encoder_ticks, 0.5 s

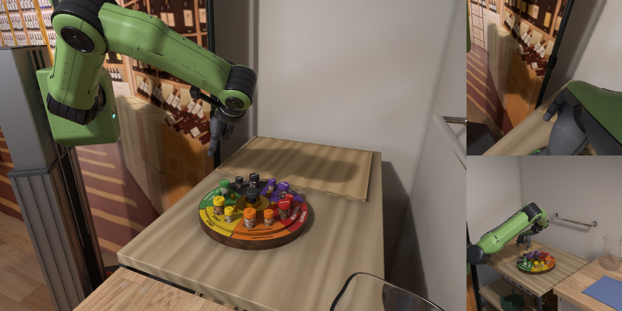R joints -28 132 92 71 92, 419 -298 176, -28 17 -94, 27 96 9, 35, tips 15 13 125, 15 81 126, 7 43 74, -10 40 66. Torso joints 621. Base. Camera 340 -1008 444, 17 91 -38, 98 -19 -2
1726,3549,3100,2861,3098,35,15,13,125,15,81,126,7,43,74,-10,40,66,621,0,0,2048

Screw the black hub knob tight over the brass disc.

1763,3588,3166,2948,3015,35,15,12,125,15,81,126,7,44,74,-10,40,66,621,0,0,2048
